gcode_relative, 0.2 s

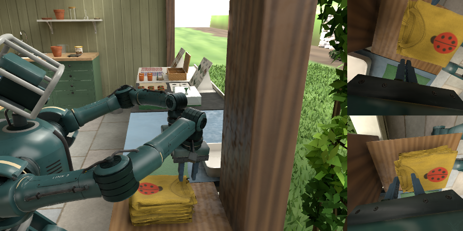R 538 -53 961, -6 13 -99, -99 -13 4, 32. L 522 88 961, 1 -8 -100, -99 -13 0, 4. Base. Camera 420 -858 1454, 9 94 -33, 100 -9 -1

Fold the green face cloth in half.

T2 G91 G1 X0.0 Y0.0 Z0.0 A0.0 B0.0 C0.0 S7.0
M100 (base) 0.8 14.2 -0.1
